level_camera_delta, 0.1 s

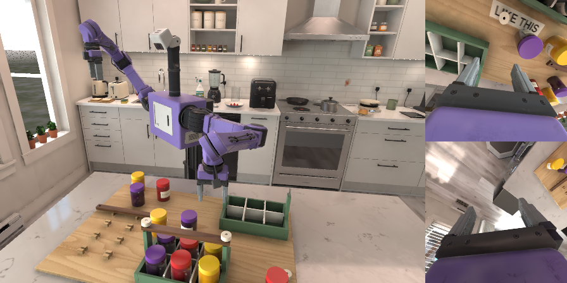R -567 162 1273, 0 100 0, 64 0 -77, 94. L 11 491 738, 1 99 16, -100 0 7, 70. Base. Camera 1564, 1 36 93, 100 -2 0

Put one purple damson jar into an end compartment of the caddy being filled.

R500500500 L446516483508492499500 B500500500
